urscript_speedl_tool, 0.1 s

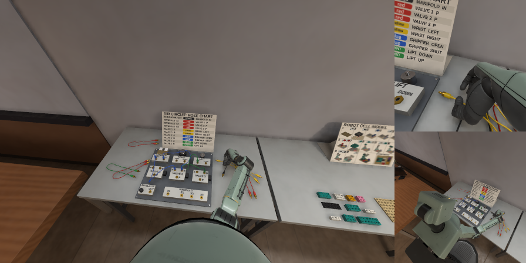R 199 857 580, -38 91 16, 27 -5 96, 10, tips 23 36 129, 23 77 131, 7 52 90, -14 49 80. Base. Head 3 44. Camera 889, 0 70 72, 100 0 0

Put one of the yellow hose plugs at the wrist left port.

speedl(in_tool([0.026, -0.001, 0.039, 0.00, 0.00, 0.00]), a=5)
rq_move(232)
set_thumb([0.000, 0.000, 0.000])
set_index([0.000, 0.000, 0.000])
set_middle([0.000, 0.000, 0.000])
set_ring([0.000, 0.000, 0.000])
set_base([0.000, 0.000, 0.00])
set_head([0.00, 0.00])
